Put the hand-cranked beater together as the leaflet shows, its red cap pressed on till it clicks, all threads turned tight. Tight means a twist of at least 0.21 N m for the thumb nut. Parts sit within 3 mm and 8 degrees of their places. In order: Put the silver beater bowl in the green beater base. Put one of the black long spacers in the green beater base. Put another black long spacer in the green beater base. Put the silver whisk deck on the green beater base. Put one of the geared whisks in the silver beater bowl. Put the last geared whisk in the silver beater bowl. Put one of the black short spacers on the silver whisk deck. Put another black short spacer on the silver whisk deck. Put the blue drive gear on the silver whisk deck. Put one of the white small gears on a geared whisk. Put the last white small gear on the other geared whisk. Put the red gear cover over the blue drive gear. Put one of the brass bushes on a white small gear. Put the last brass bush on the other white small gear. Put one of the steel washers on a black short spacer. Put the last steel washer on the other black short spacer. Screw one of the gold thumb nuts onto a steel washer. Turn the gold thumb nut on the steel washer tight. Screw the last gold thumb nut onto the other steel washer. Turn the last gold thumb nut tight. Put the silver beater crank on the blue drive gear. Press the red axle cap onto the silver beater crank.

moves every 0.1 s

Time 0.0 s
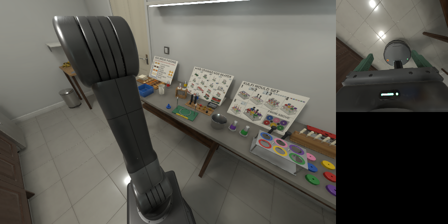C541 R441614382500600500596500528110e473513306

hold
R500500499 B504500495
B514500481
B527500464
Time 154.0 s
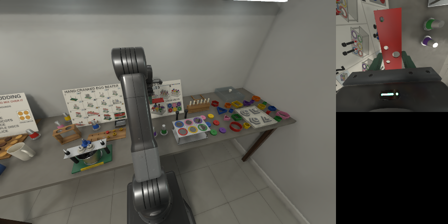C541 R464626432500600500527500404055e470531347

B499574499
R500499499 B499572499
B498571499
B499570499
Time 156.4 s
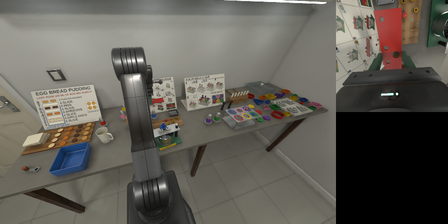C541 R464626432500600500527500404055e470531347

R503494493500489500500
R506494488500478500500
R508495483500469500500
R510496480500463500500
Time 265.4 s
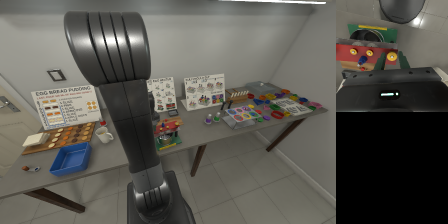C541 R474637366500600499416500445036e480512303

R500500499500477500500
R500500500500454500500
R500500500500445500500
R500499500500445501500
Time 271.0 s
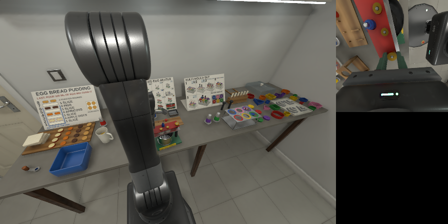C541 R474637366500600499512499401026e480512303

R500500499500553499500
R500500499500553500500
R499500499500553500500
R499500499500550499510
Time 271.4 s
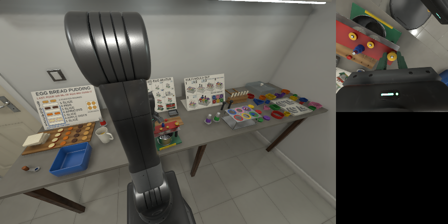C541 R474638366500600499437499423026e480512303

R499500499500532499500
R500500500500513500500
R500500500
hold
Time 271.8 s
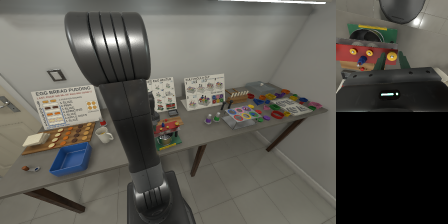C541 R473638366500600499417500445036e480512303

hold
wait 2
R501500499500477500500
R501500500500454500500
R500499500500446501500
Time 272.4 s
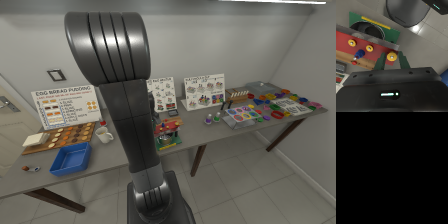C541 R474638366501600499432500427036e480512303

R500499500500445501500
R500500500500445500500
R500500501500445500500
R500500501500445501500
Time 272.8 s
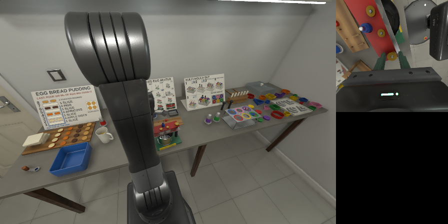C541 R474638366501600500519499402036e480512303

R500500500500446501500
R500500500500446500500
R500500500500445500500
R499499500500445500500
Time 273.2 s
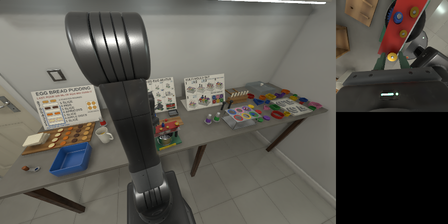C541 R474638366500600500585500447036e480512303

R499499500500445500500
R499500499500445500500
R500500499500446500500
R500500499500446500500
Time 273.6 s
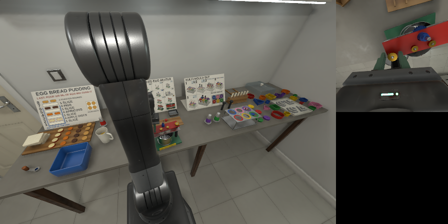C541 R473638366500600500599500517036e479512303

R500500499499445500500
R500500499499445500500
R499499500500446501500
R499499500500446501500
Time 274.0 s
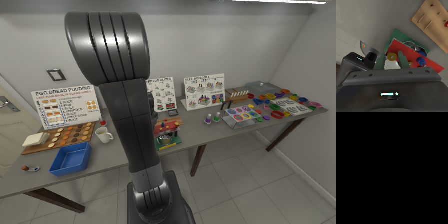C541 R473638366500600499546501589036e479512303

R500500499500445500500
R500500499500445500500
R500500499500445500500
R501500499500445501500
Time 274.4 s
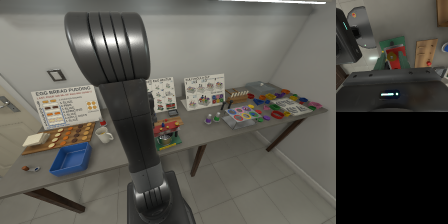C541 R473638366501600499465501594036e479512303

R501500499500445501500
R501499499500446500500
R500499499500446500500
R500500499500445501500
